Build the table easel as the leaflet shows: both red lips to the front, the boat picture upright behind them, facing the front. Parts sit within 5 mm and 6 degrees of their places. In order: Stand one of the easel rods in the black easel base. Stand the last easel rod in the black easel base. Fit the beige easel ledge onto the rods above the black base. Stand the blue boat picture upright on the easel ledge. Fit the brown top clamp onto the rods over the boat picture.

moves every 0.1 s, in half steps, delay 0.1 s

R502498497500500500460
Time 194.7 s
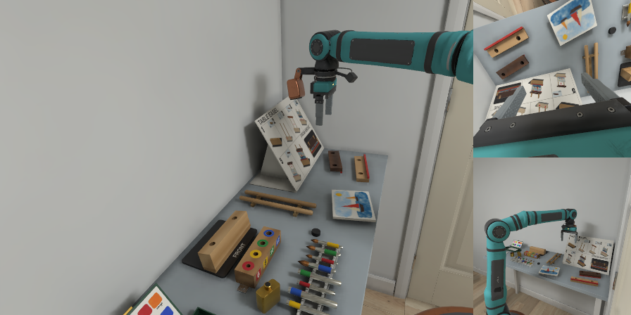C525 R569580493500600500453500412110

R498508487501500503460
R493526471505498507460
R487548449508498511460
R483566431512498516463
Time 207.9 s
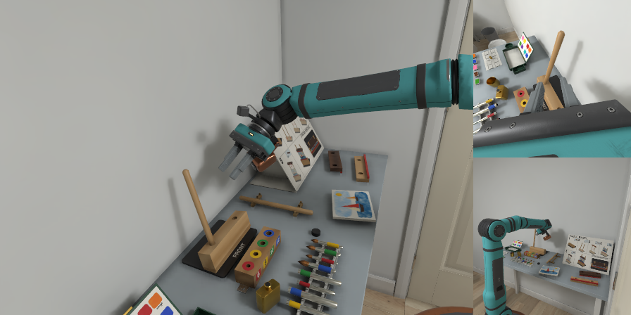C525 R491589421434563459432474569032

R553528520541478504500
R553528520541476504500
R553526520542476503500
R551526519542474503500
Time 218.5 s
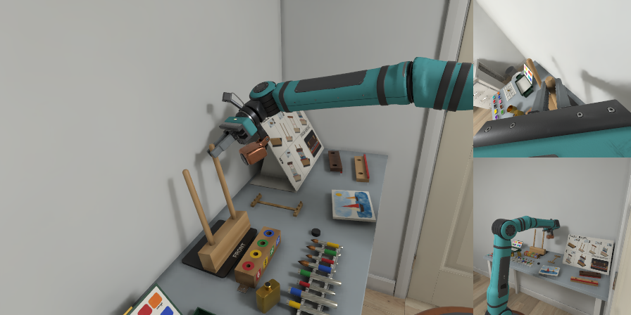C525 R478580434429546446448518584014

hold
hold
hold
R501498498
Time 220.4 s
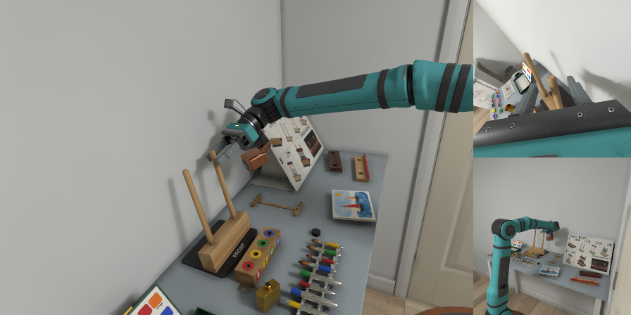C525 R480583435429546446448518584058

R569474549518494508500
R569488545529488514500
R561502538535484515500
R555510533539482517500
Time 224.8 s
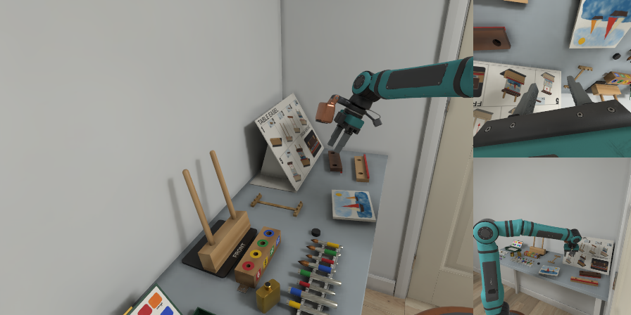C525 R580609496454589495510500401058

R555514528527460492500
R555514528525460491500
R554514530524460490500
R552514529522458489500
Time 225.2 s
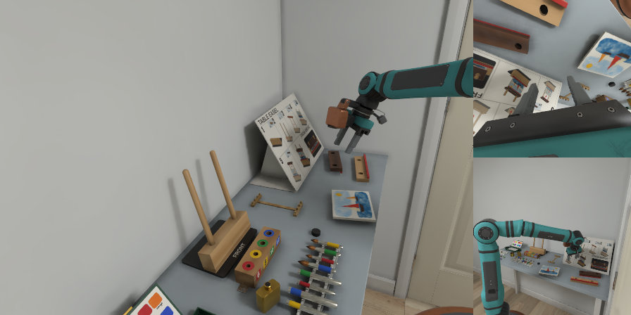C525 R590612501459591499534514407058

R552514529522458489500
R555514528522458489500
R555514528522458489500
R555514528520458488500
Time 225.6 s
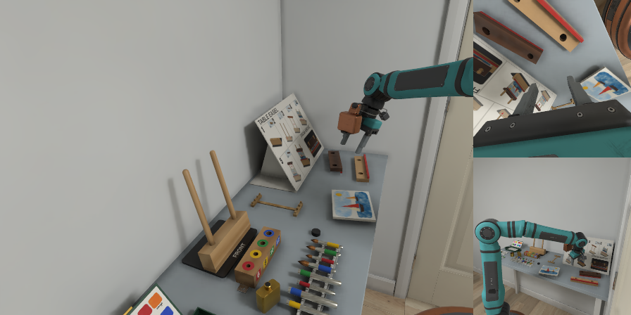C525 R599615506465594501557522421058

R554514530518458487500
R552514529517456489500
R555514528517456489500
R555514528516456488500
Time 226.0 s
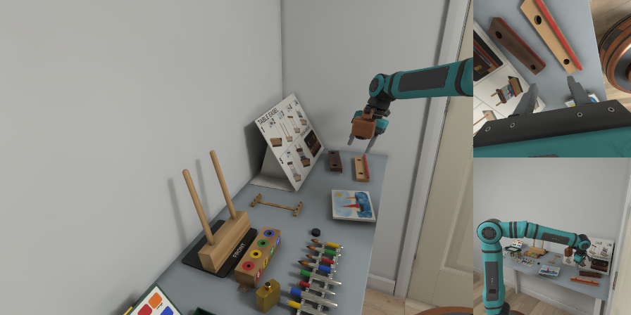C525 R608618511471596503577526442058

R555514528517456486500
R545528527514462487500
R531548522512468491500
R515558515508478493500
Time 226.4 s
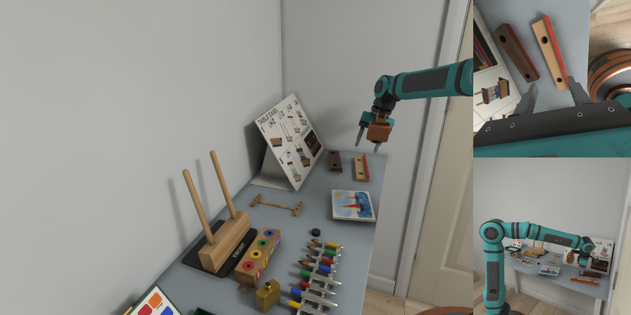C525 R617622516476597505591524465058

R504554509
R498534503
R498518499
hold
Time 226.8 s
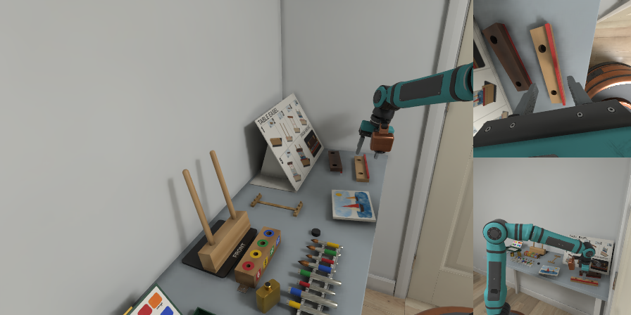C525 R618630518478597506594523473058

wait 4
R499496497
hold
hold
hold
R495518497
R489540499
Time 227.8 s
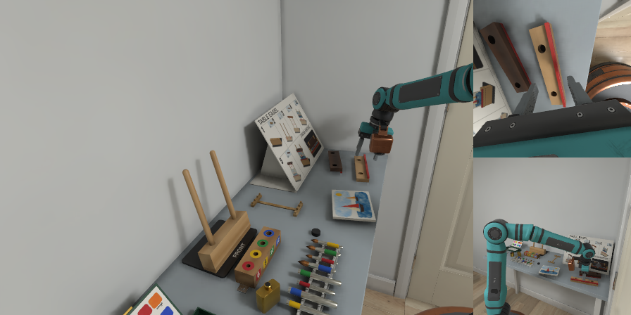C525 R617631518478597506593523473058

R486558501
R486556501
R489544499
R494530499
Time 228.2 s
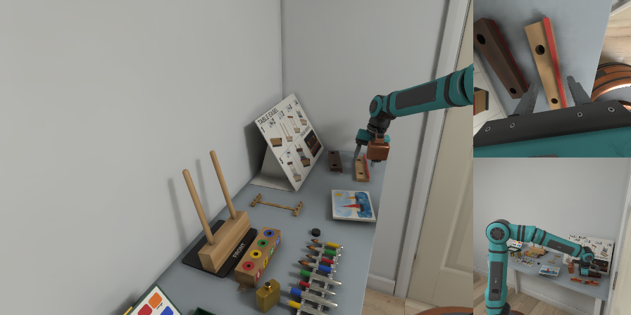C525 R615639519478597506593523472058

R497516498
hold
hold
R501500498500500500460
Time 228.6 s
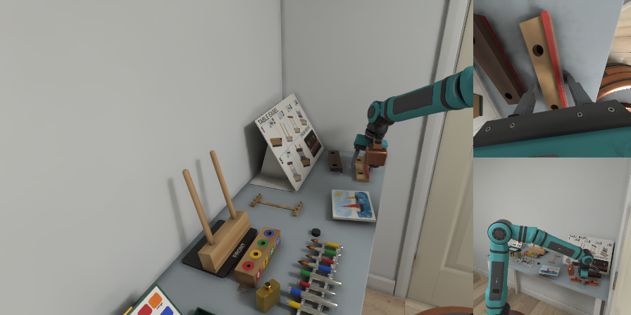C525 R614643519478597506593522473058

R501500498500500500460
R501500498500500500460
R501500498500500500490
R501494498500500500490
R499470497500500500490
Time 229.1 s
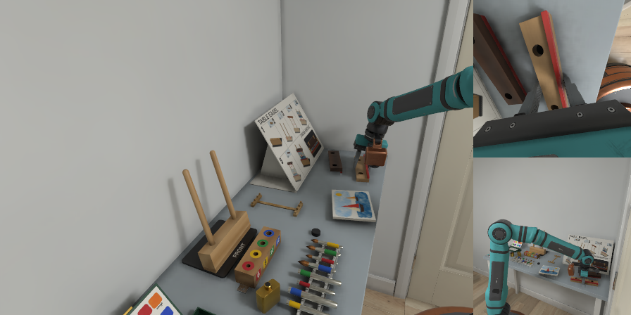C525 R614643519478597506594522473044

R494442494
R474418477498500499500
R450414454498502499500
R425424433497502498500
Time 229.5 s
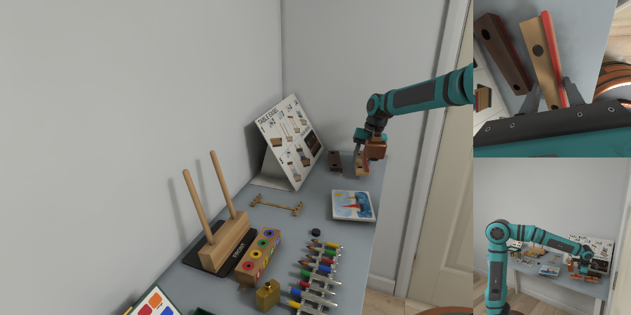C525 R611633516479598505594521472044

R408436422497502498500
R401446418495502497500
R400450417
R401450415497502498500
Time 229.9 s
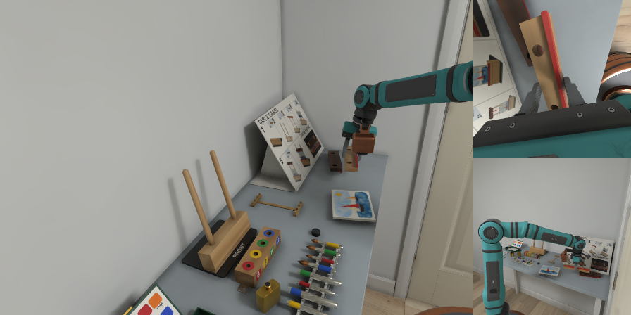C525 R594623503481598504594519470044

R401448415497502498500
R399448414495502497500
R399448414
R399450414497502498500
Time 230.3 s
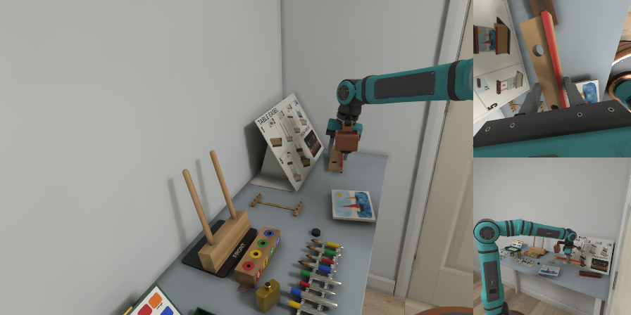C525 R577615489483599502593516468044

R401450415497504498500
R399450414497504496500
R399450414
R398448416499504497500
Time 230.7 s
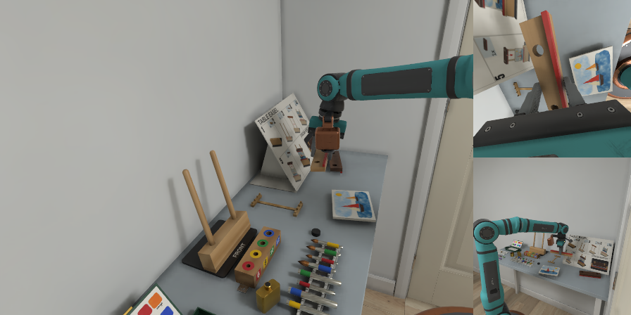C525 R559606475486599501593514466044

R400450417
R400450417499504497500
R400450417498504499500
R398450416499504497500
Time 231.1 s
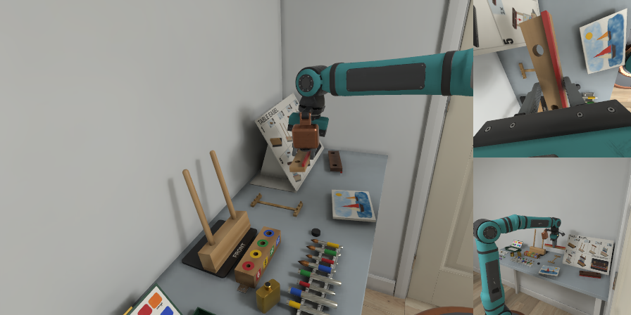C525 R542598461488599501592512464044

R398450416499504497500
R398450416499506497500
R400450417
R400450417500506500500
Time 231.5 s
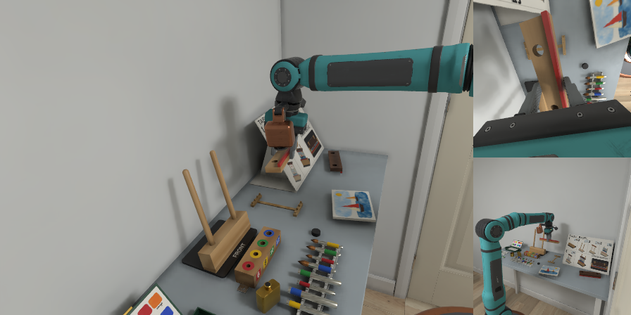C525 R524590448490599502591510461044

R400450417500506500500
R400450417501506498500
R400450417501506498500
R400450417503506499500
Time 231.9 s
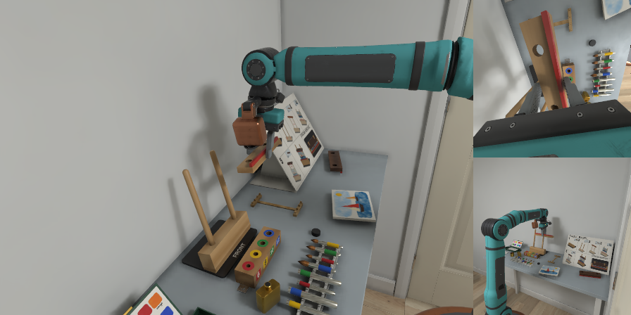C525 R506581434491600503590509458044

R401450418502506501500
R406452423502506501500
R415456430
R434466445502504501500
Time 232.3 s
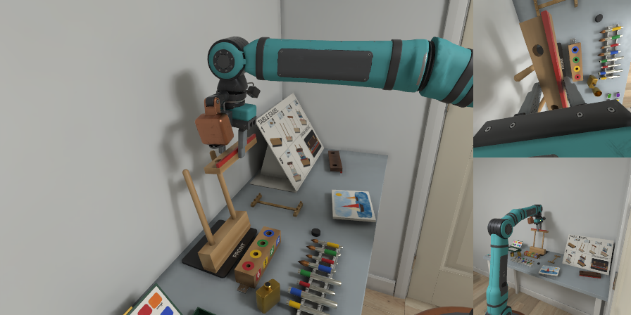C525 R489573421492600504589510454044

R455476461
R477486480
hold
hold
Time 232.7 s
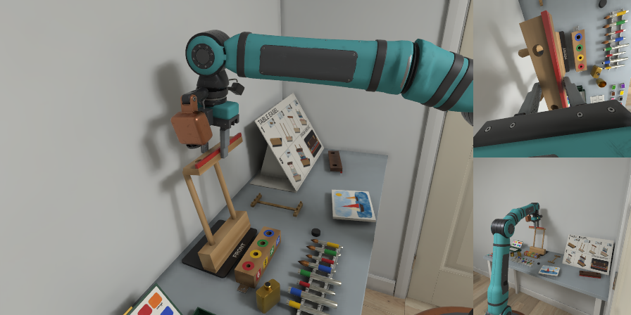C525 R483571416491599505588510454044

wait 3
R503496502
R505496503
hold
hold
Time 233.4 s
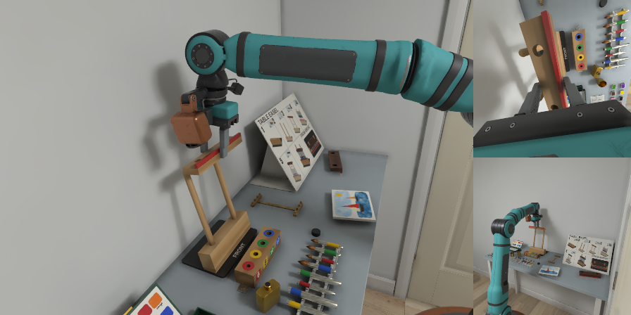C525 R483571416491599505588510454044

hold
R482502513
R461506522
R444512531498500499500
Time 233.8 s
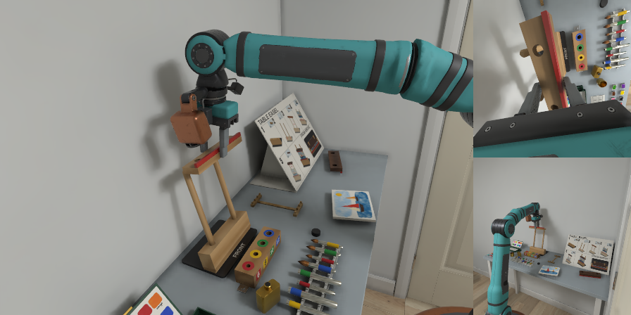C525 R481571418491599505588510454044

R444516531
R463516521
R484518509
R500526500498500499500
